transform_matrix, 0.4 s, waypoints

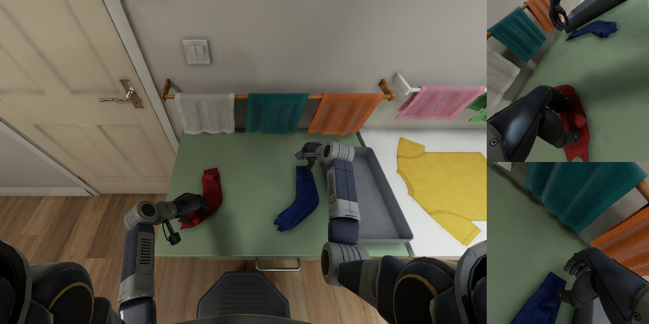R 579 -262 878, 0 0 -100, 100 5 0, 37, tips 15 21 124, 21 73 125, 4 73 125, -13 73 122, -28 76 109. L 374 178 824, 5 -5 -100, -69 72 -7, 51, tips 15 -14 124, 21 -80 125, 4 -80 125, -13 -81 122, -28 -83 109. Base. Head 0 55. Camera 105 0 1559, 57 0 -82, 0 -100 0
right matrix: -0.053 0.999 0.000 0.579 0.999 0.053 0.001 -0.262 0.001 0.000 -1.000 0.878; gripper: 0.037; thumb: 0.015 0.021 0.124; index: 0.021 0.073 0.125; middle: 0.004 0.073 0.125; ring: -0.013 0.073 0.122; little: -0.028 0.076 0.109
left matrix: -0.719 -0.694 0.047 0.374 -0.696 0.717 -0.050 0.178 0.001 -0.069 -0.998 0.824; gripper: 0.051; thumb: 0.015 -0.014 0.124; index: 0.021 -0.080 0.125; middle: 0.004 -0.080 0.125; ring: -0.013 -0.081 0.122; little: -0.028 -0.083 0.109
base: 0.000 0.000 0.000
head: 0.000 0.961

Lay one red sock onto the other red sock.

right index: 0.021 0.072 0.125; little: -0.028 0.075 0.109
left matrix: -0.731 -0.682 0.036 0.372 -0.683 0.730 -0.042 0.180 0.002 -0.056 -0.998 0.832; gripper: 0.047; thumb: 0.015 -0.017 0.124; index: 0.021 -0.077 0.125; middle: 0.004 -0.077 0.125; ring: -0.013 -0.078 0.122; little: -0.028 -0.080 0.109
